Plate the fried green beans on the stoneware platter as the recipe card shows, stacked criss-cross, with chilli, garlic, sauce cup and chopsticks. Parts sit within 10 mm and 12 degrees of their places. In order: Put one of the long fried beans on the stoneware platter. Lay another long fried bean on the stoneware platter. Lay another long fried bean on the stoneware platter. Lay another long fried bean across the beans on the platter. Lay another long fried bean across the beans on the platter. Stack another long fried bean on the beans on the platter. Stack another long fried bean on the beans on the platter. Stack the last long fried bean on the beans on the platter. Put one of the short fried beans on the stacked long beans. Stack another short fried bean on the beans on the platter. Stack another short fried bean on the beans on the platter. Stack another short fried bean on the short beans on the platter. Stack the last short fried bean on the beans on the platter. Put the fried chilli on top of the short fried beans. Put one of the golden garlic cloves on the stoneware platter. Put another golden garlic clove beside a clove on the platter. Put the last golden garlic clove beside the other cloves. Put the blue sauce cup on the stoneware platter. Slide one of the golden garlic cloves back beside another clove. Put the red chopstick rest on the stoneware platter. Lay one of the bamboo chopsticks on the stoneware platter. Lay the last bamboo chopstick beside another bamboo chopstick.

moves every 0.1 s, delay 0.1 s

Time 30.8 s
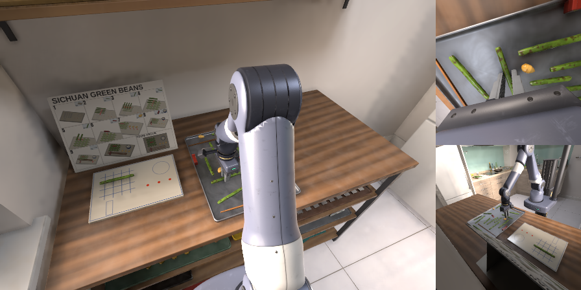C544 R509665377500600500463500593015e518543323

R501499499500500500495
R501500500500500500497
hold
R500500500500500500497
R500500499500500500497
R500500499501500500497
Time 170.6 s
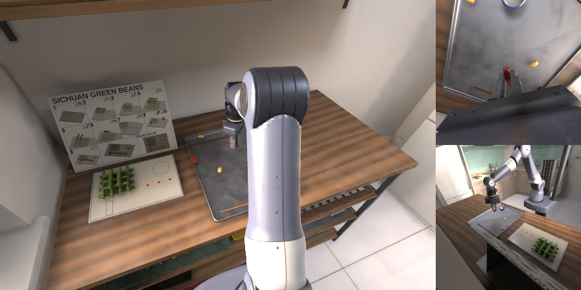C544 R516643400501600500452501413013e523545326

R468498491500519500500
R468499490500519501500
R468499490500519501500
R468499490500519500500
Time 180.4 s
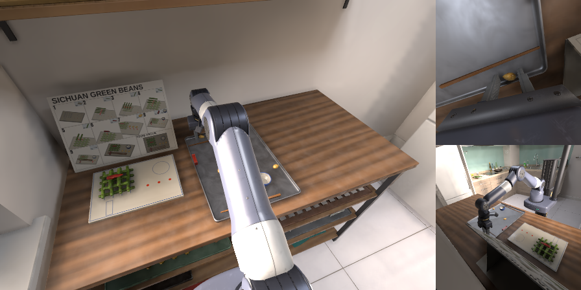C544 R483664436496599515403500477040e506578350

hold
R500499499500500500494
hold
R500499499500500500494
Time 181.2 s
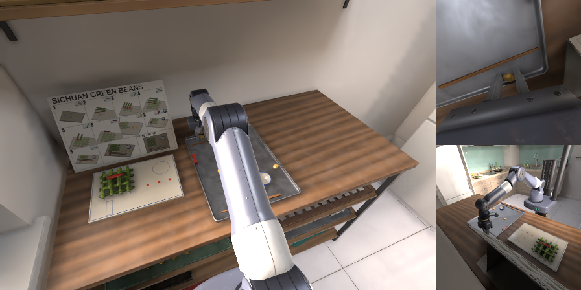C544 R483664436497599515403500477027e506578350

R501499499500500501494
hold
R500499500500500500500
hold
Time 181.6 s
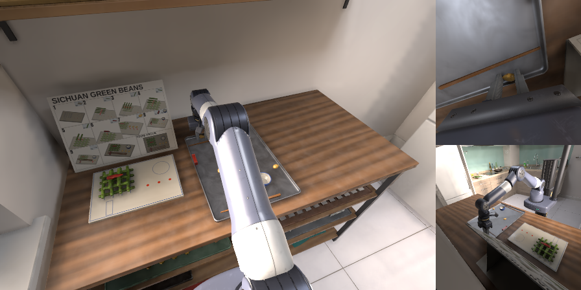C544 R483664436496599515403499477027e506578350

hold
R501499499
R501497499
R501487497
R501477495500499500500
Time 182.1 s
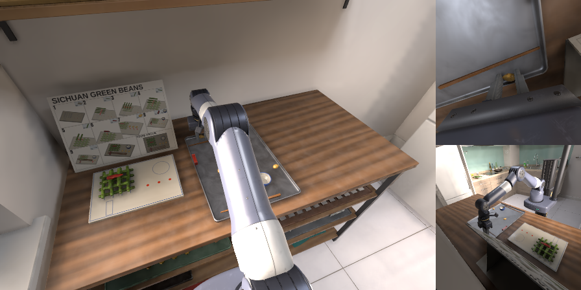C544 R483664436496599515403500477027e506578350

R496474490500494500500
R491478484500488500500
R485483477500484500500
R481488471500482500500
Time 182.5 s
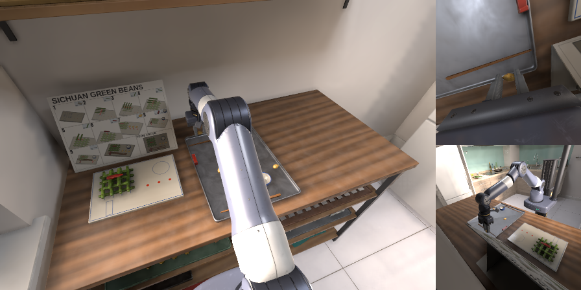C544 R481654432495599515405500468027e506571346

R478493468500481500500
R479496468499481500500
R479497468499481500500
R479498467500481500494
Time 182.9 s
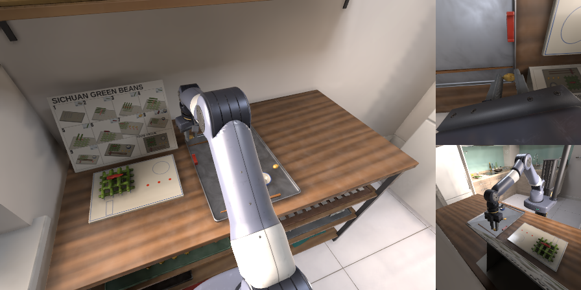C544 R472651419491599513418500443024e503561338

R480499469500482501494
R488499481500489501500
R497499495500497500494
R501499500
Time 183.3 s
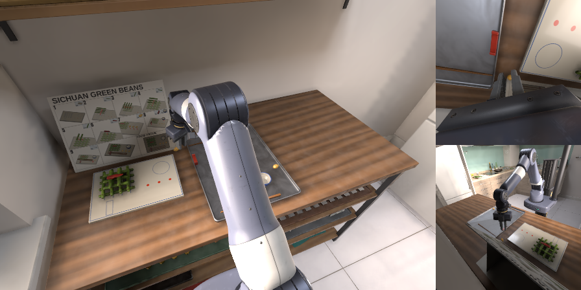C544 R464651408488599511434500425015e501556333

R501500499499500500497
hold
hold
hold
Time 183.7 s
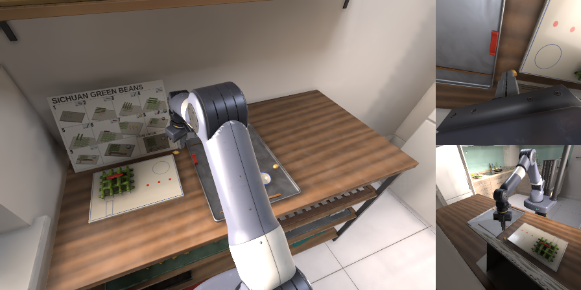C544 R463651408488599510434500425001e500556333

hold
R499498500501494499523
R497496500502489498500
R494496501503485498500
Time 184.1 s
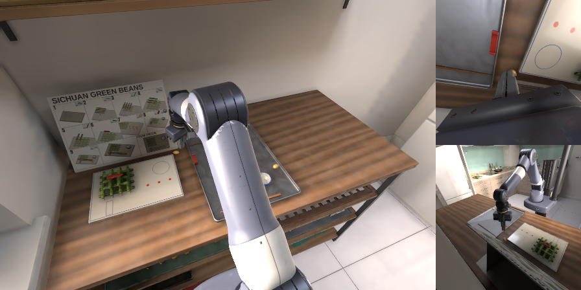C544 R463651408489599510437501423002e500556333

R491497502504484498500
R490500503504483498500
R491502503504483499500
R493504502504483499500
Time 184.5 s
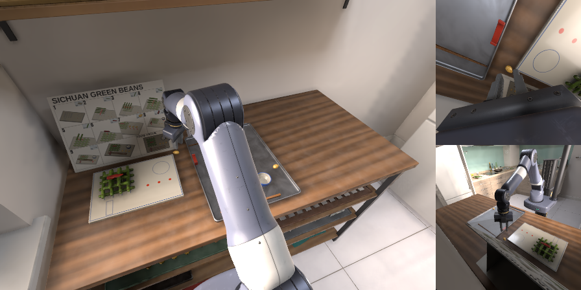C544 R459650409489599513457507410024e498557333

R495506501505483499500
R497506500504485500500
R500504499503489500500
R501501499502495500500
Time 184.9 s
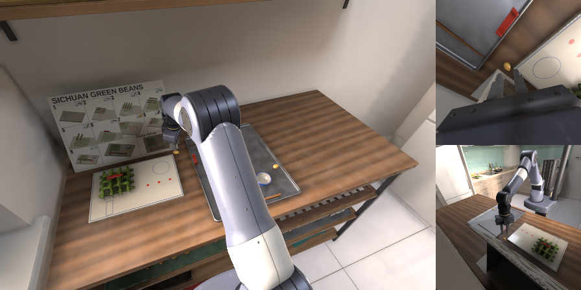C544 R457653410487598516480513403024e497558333

hold
R501499499500500500500
hold
R501501500
R501510502500503500500
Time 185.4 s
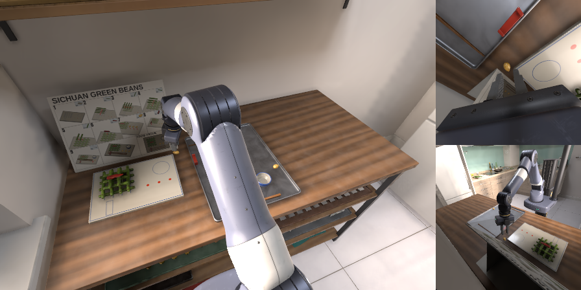C544 R457653410487598517485515402024e497558333

R501519504500505500500
R500521505500504500500
R499519504
R499513501
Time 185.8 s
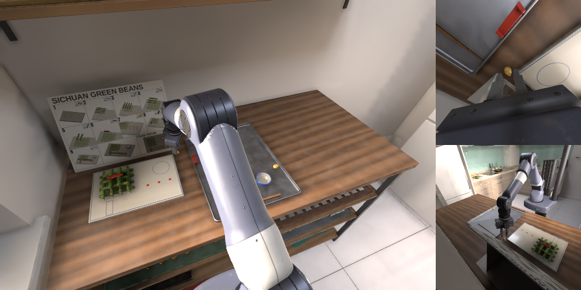C544 R456660412488598517480515403024e496562336

R500507500
R500506500
R500506500500500500494
hold
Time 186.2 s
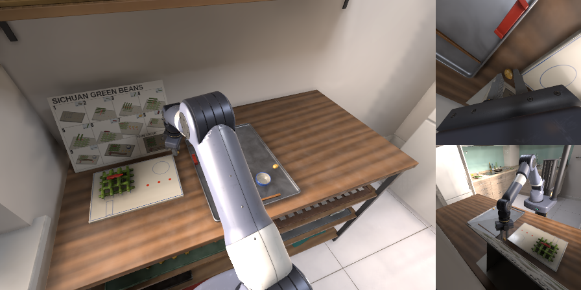C544 R456663413487598517480514403024e495564337

R500506501501500500494
R500506502501500500494
hold
R501505503501501499495
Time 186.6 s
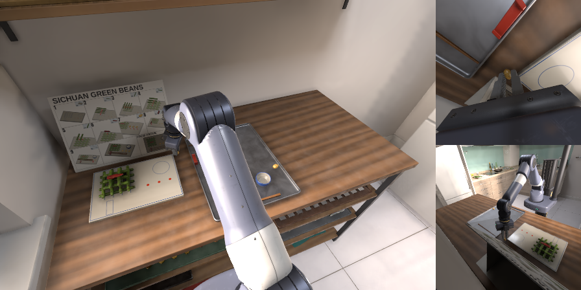C544 R456663412487598516480514403014e495564338

hold
R501505501501500500497
hold
R501505500500500500497
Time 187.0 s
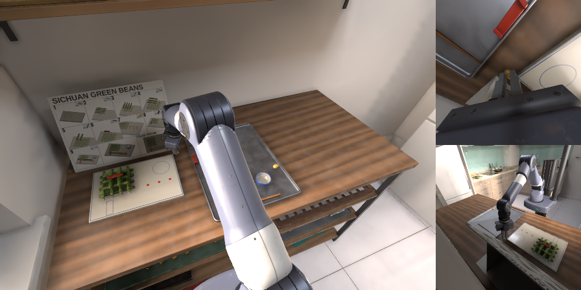C544 R456663413487598517480514403010e495564337

hold
R501506500500500499497
hold
hold
